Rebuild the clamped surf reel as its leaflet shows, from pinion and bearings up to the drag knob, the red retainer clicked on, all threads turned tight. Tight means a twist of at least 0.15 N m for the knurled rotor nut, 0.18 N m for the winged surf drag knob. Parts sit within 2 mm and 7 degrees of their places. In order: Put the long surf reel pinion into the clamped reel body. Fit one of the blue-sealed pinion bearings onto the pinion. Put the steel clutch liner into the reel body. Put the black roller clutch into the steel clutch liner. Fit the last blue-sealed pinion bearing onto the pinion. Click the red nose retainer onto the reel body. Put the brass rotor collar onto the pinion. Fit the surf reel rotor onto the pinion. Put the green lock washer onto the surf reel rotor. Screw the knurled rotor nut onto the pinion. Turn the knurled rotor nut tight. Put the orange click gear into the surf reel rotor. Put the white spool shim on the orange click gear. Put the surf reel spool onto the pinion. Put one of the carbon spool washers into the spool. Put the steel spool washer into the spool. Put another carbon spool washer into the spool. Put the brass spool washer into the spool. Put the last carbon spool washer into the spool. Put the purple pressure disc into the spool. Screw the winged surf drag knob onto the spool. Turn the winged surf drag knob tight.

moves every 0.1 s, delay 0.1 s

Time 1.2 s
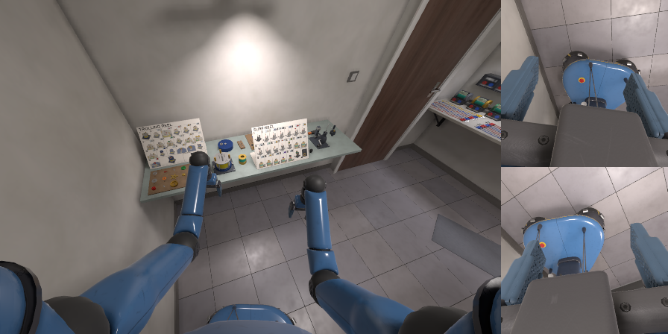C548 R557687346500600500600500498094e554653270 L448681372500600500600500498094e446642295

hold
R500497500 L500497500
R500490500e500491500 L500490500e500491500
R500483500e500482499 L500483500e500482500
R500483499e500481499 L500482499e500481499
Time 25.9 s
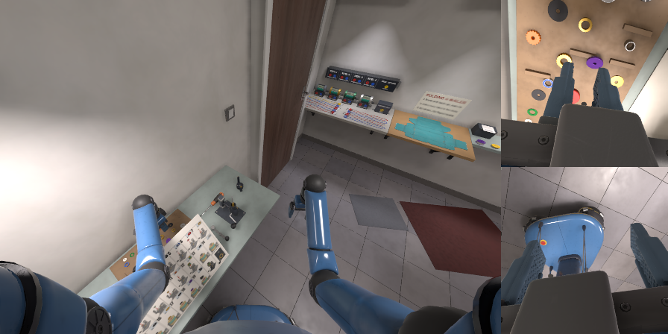C548 R557687346500600500600500498094e554653270 L385718343501600500584500446024e425650275

L460524478500504501500
L470523484
L483519491
L493513497
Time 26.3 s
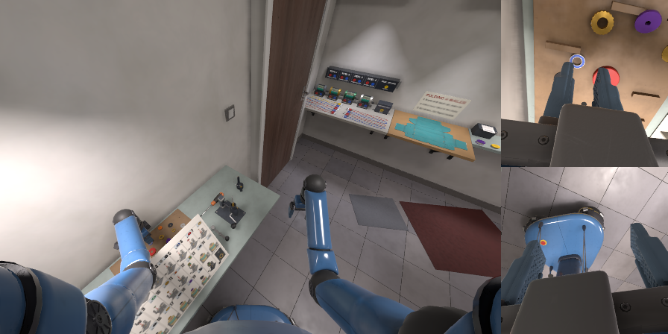C548 R558687346500600500600500498094e554653270 L367729333501600500581499441024e416647275

L498506499
hold
hold
L501500499
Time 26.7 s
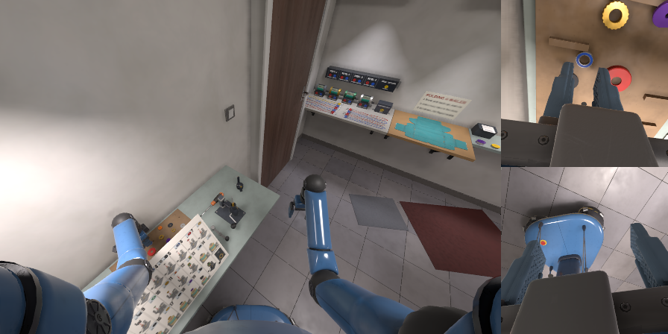C548 R557687346500600500600500498094e554653270 L365732333500600500581500441024e414646276

L500501500500500500505
L500502501
L500504501
L500505501
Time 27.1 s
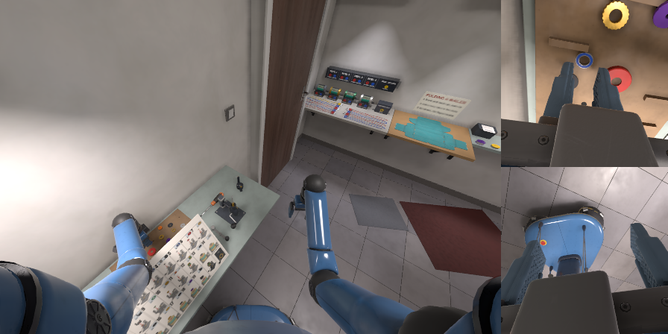C548 R557687346500600500600500498094e554653270 L365733333500600500581500441024e414646277

L500505500
L500505500
L500505499
L500505500
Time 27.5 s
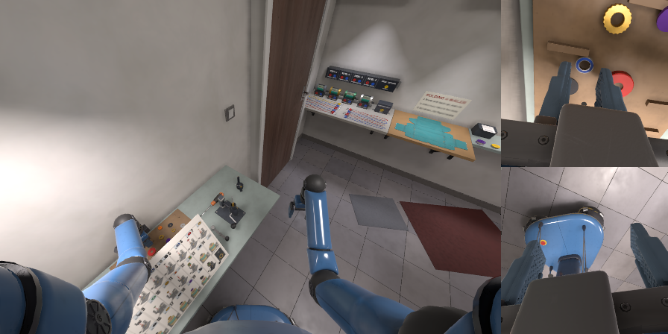C548 R557687346500600500600500498094e554653270 L365736333500600500581500441029e413645278

L500505500
L500505500
L500506499
L500505500
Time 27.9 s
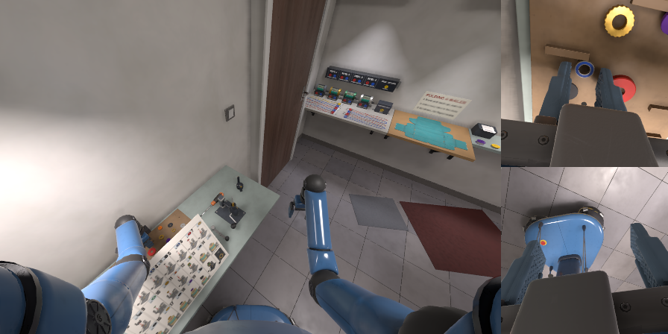C548 R557687346500600500600500498094e554653270 L365738333500600500581500441029e412644279

L500505500
L500505500
L500505500
L500500500
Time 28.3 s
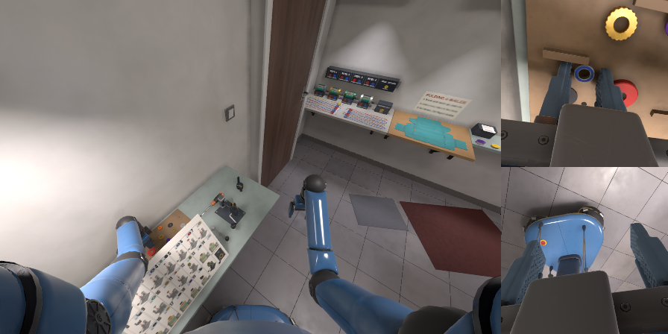C548 R557687346500600500600500498094e554653270 L364740333500600500581500441029e410642281

hold
hold
hold
hold
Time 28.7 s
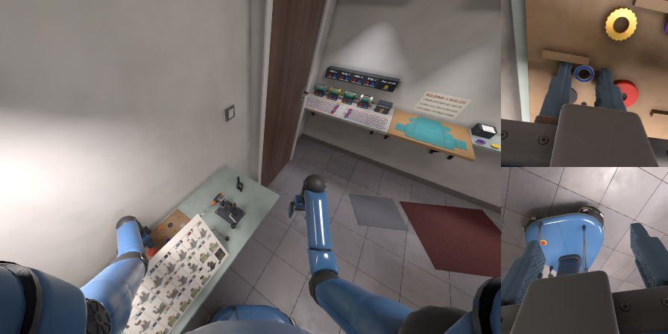C548 R557687346500600500600500498094e554653270 L365740333500600500581500441029e411643280

hold
L500500500500500500481
hold
hold
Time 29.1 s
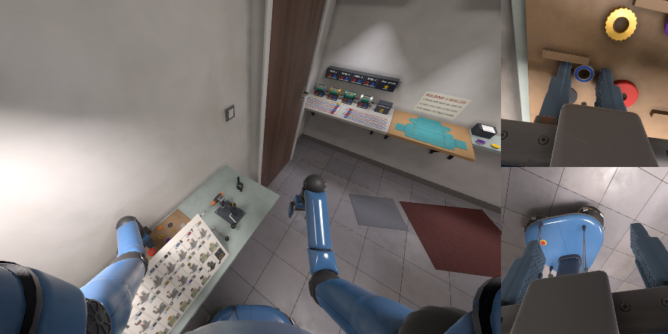C548 R557687346500600500600500498094e554653270 L365740333500600500581500441029e411642280

hold
hold
hold
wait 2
L500494500
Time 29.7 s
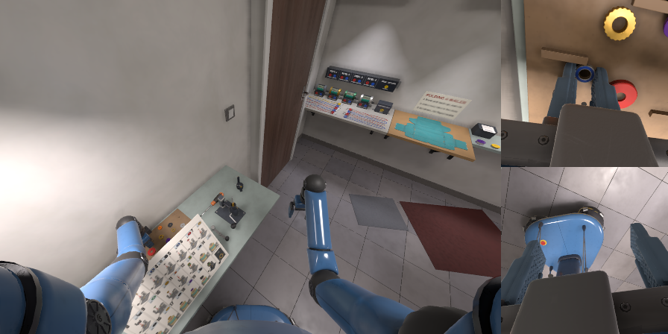C548 R557687346500600500600500498094e554653270 L365740333500600500581500441020e411642280

L500486500
L503475503
L508465508
L516458517
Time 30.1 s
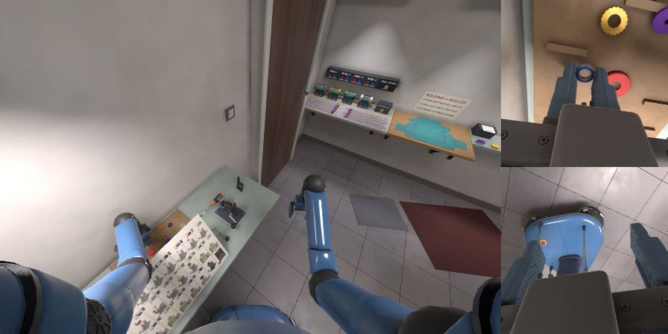C548 R557687346500600500600500498094e554653270 L366732334500600500581500441020e414645277

L524454526500499500500
L529454533500496499500
L531456536499494499500
L533457537499494500500
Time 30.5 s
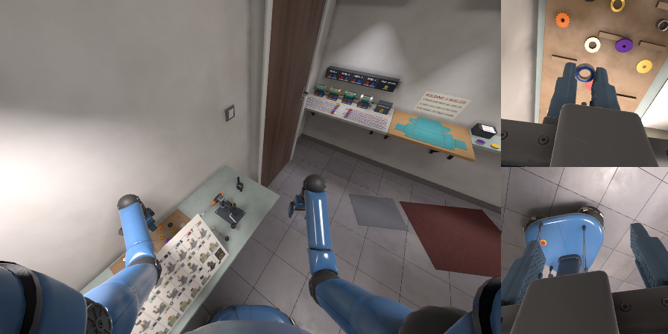C548 R557687346500600500600500498094e554653270 L376712346500600501583500444020e420647278

L536458536500493500500
L540461534501493499500
L544465531500493499500
L550470527500493499500
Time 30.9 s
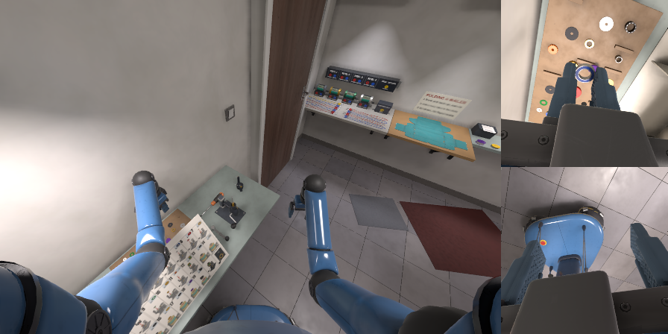C548 R557687346500600500600500498094e554653270 L393694361500600500589500454020e424644287

L555475523500493500500
L559483517500493500500
L562489512500493499500
L563494508500493499500
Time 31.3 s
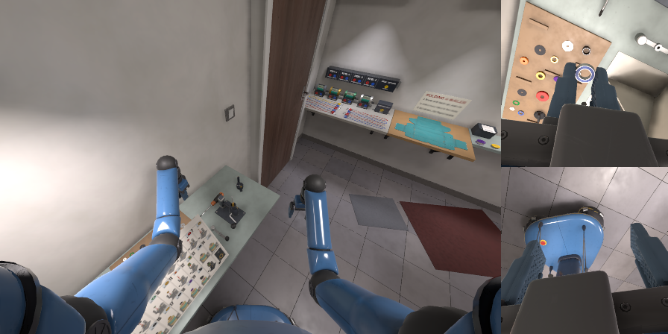C548 R557687346500600500600500498094e554653270 L418684371500600500593500464020e433641293

L564498505500493500500
L564500503500493500500
L564500503500493499500
L562500503500495499500
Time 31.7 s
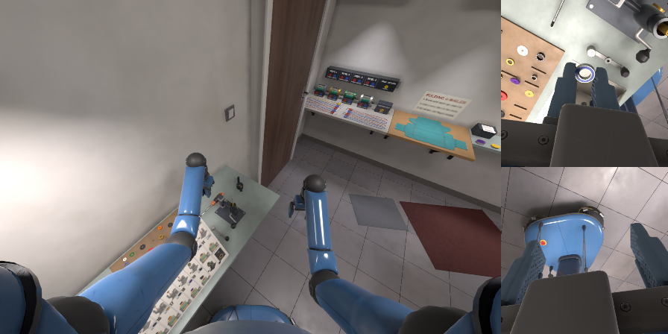C548 R557687346500600500600500498094e554653270 L447683373499600500597501474020e445642295

L558502502500497499500
L548504500
L536508499
L520516500
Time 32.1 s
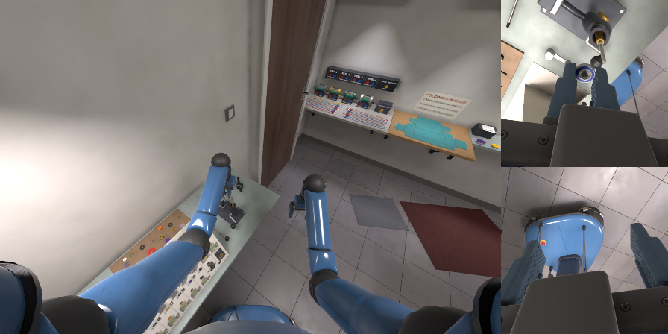C548 R557687346500600500600500498094e554653270 L471685373500600500598500478020e454640296

L507525500
L501533500
L500535500
L499527500
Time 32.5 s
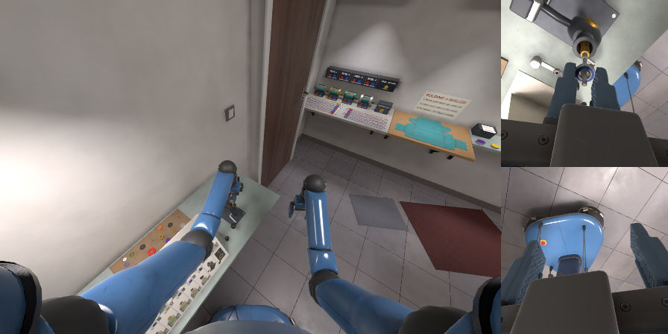C548 R557687346500600500600500498094e554653270 L475697373500600499598499478020e457640296

L500516500
L500506500
L500501499
hold
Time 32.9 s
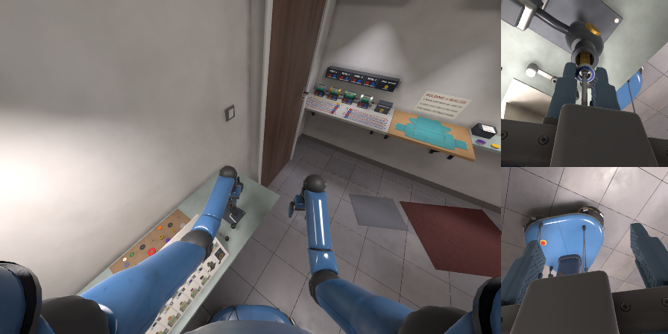C548 R557687346500600500600500498094e554653270 L474704373500600500598499478020e457640296

hold
L500503500
L500506500
L500506500
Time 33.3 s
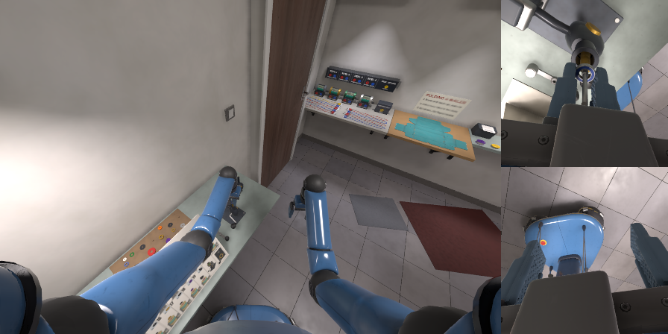C548 R557687346500600500600500498094e554653270 L475705373500600500598499478020e457640296

L500506499
L499508499
L499511499
L499513499
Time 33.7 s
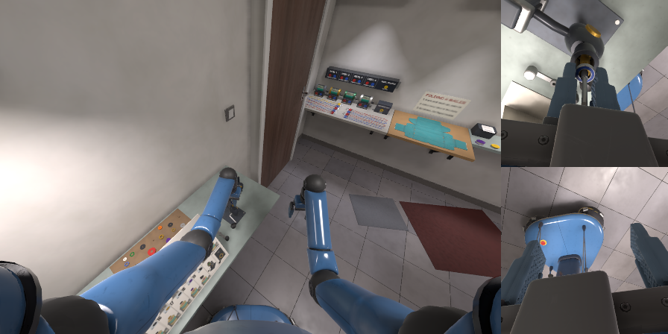C547 R557686347500600500600500498094e554653271 L474706374501600501598500478020e457640297

L499516499
L499518499
L499519498
L499517498
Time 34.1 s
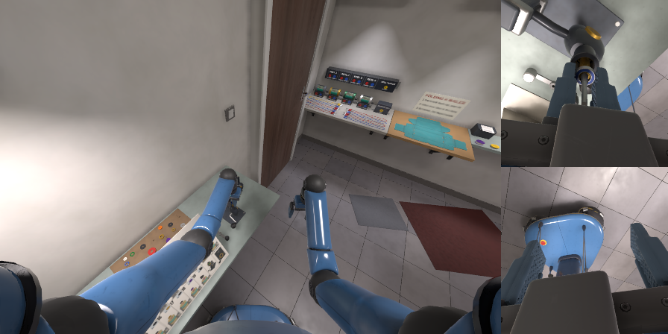C547 R557687347500600500600500498094e554653272 L474708375501600501598500478020e457639298

L499514498
L499509498
L499506499
L499505499
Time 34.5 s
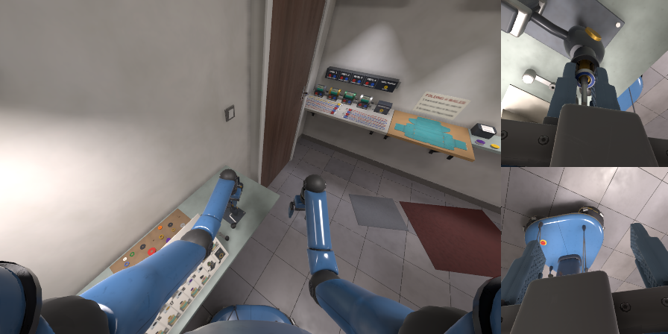C547 R557687346500600500600500498094e554653271 L475708375501600501598500478020e457639297

hold
hold
L500500501500500500500
hold
hold
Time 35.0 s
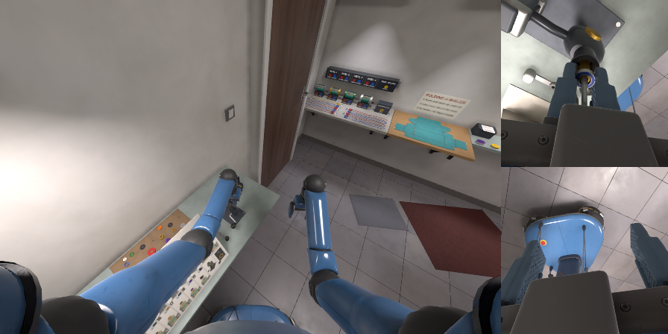C548 R557686346500600500600500498094e554653271 L475708374501600500598499478020e457639296

hold
L500500500
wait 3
L500500500500500500510
L500500500500500500507
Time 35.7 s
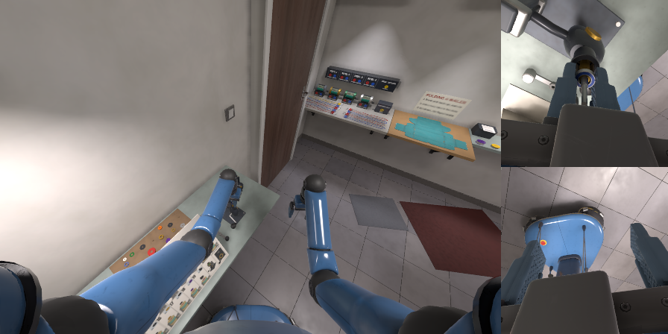C548 R557687346500600500600500498094e554653270 L475708374501600500598499478020e457639296

hold
hold
hold
hold
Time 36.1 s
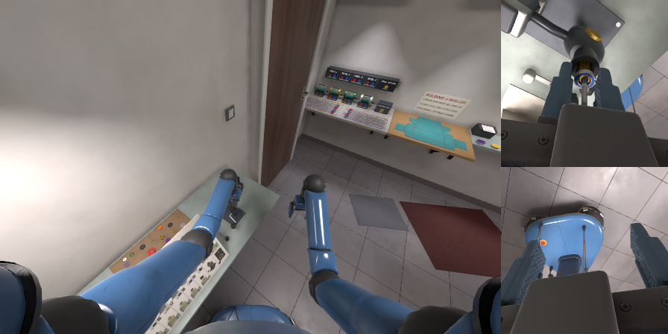C548 R557687346500600500600500498094e554653270 L475708374501600500598499478027e457639296

L500496500
L500492501
L500489502
L500488502
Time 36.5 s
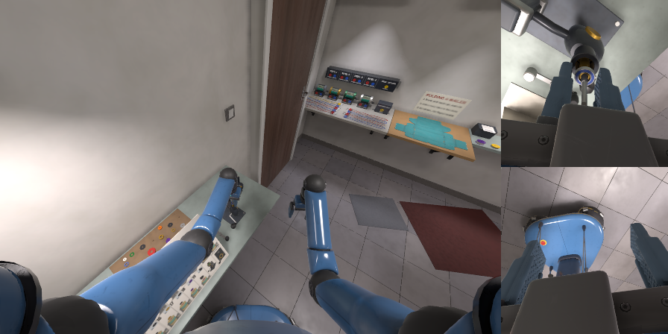C548 R557687346500600500600500498094e554653270 L475706374501600500598499478027e457639296

L500492501
hold
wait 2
L500500500500500500487
hold
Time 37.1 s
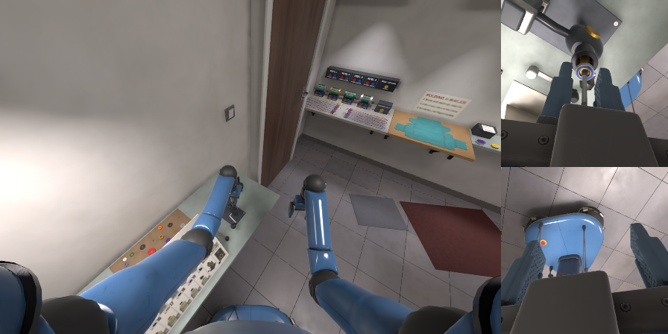C548 R557687346500600500600500498094e554653270 L475703375501600500598499478027e457639297

hold
hold
hold
hold
L500503499
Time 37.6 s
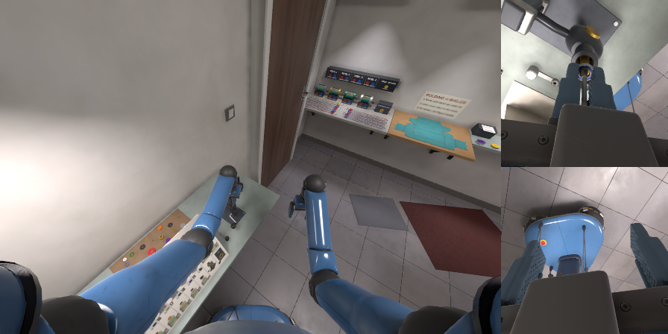C548 R557687346500600500600500498094e554653270 L475704375501600500598499478014e457639297

L500506499
L500507499
L500507498
L500511498
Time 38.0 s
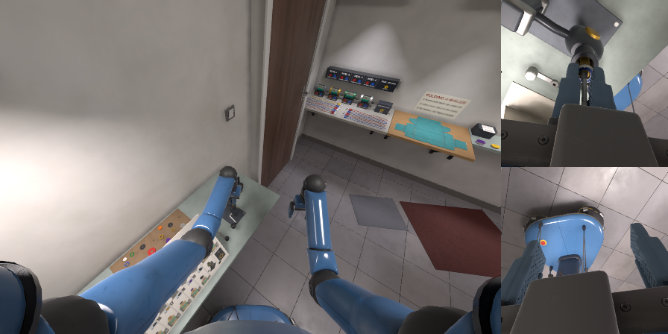C548 R557687346500600500600500498094e554653271 L475705375501600501598500478014e457639297

L500514498
L499517498
L499520498
L499522498
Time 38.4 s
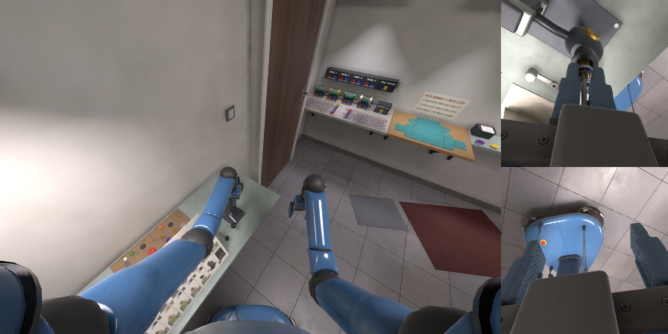C547 R557686347500600500600500498094e554653272 L475706376501600502598500478014e457639298

L499522497
L499522497
L499525497
hold
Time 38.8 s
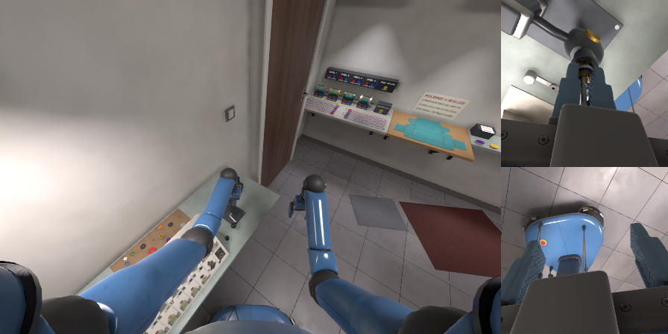C547 R557686347500600500600500498094e554653272 L475708377501600502598500478014e457639300

hold
L499516498
L500511499
L500507499
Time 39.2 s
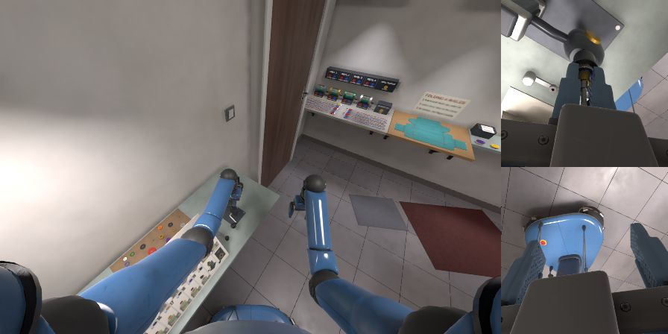C547 R557686347500600500600500498094e554653271 L475709376501600501598500478014e457638299

L500505500
L500504500
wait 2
L500507499
L499509498
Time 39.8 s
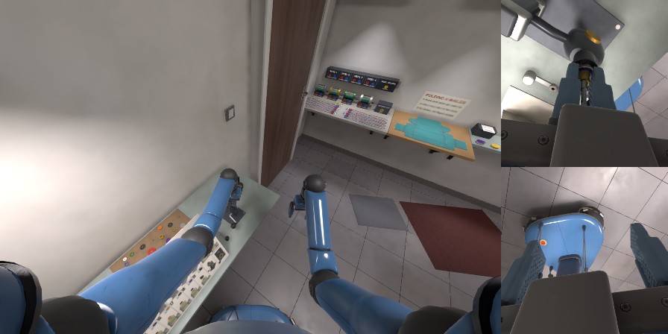C548 R557686346500600500600500498094e554653271 L475709375500600500598500478014e457638298

L499512497
L499514497
L499517496
L499520496
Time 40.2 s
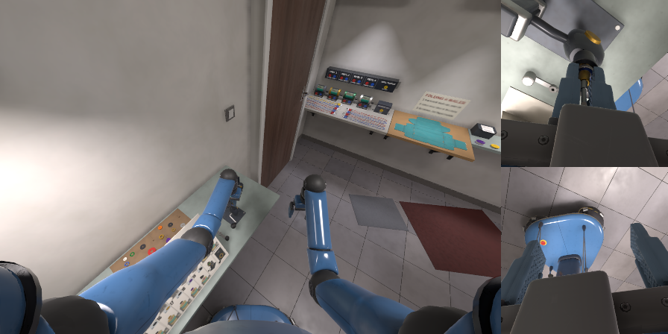C547 R557686347500600500600500498094e554653272 L475709376501600502598500478014e457639299

L499522495
L499524495
L499525495
L499523496
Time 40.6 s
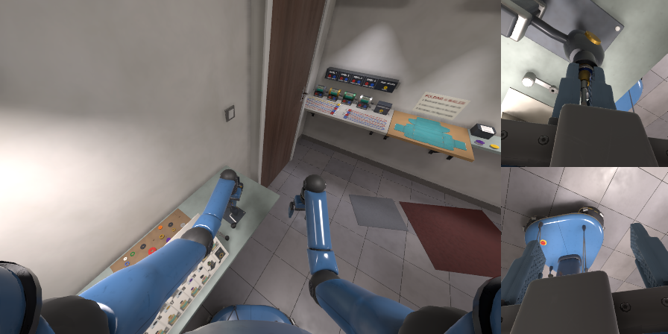C547 R557686347500600500600500498094e554653272 L475709377501600503598500478014e457639299

L499517497
L499512498
L499507499
L500503500
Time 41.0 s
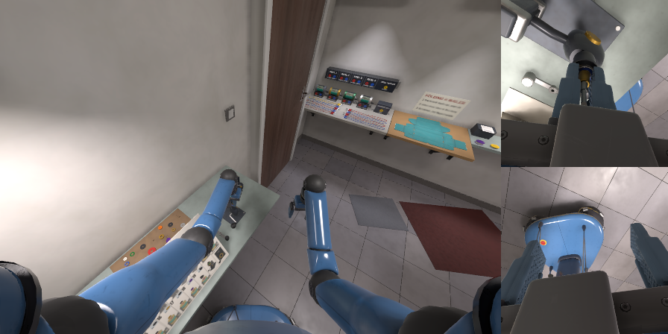C547 R557686347500600500600500498094e554653271 L475709376501600502598500478014e457638299

L500502500
hold
hold
L500505499
L500508498
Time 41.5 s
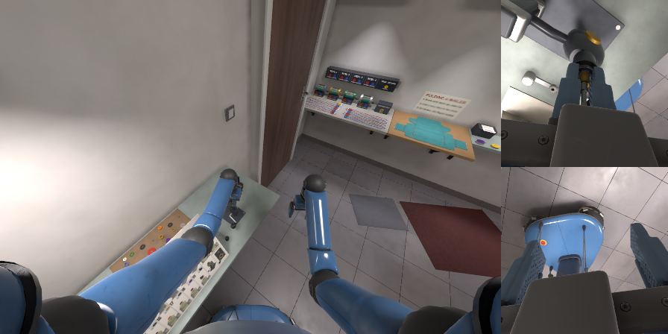C548 R557686346500600500600500498094e554653271 L475709375501600500598500478014e457638298

L499511498
L499514497
L499516496
L499518495
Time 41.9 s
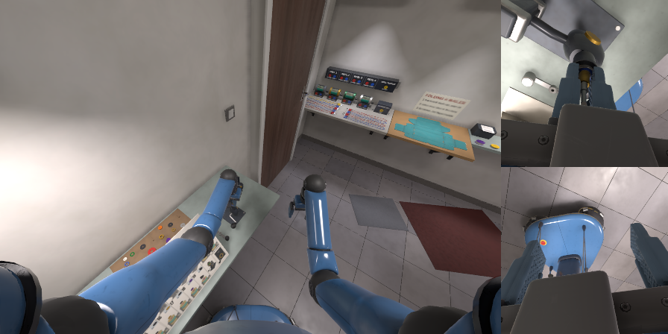C547 R557686347500600500600500498094e554653272 L475710376501600502598500478014e457638299

L499519494
L500519495
L500520495
L500520496
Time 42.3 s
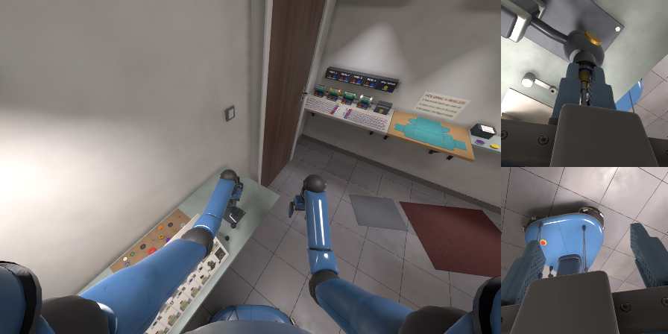C547 R557686347500600500600500498094e554653272 L475710376501600502598500478014e457639299

L500521497
L499522497
L498522497
L497523496
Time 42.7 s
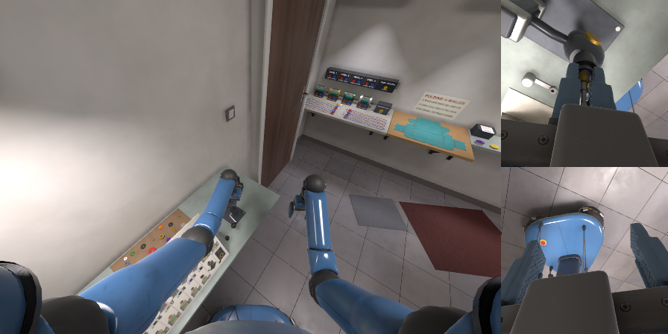C547 R557686347500600500600500498094e554653272 L475710377501600502598500478014e457638300

L497523495
L497524494
L498524495
L499524495497500501500
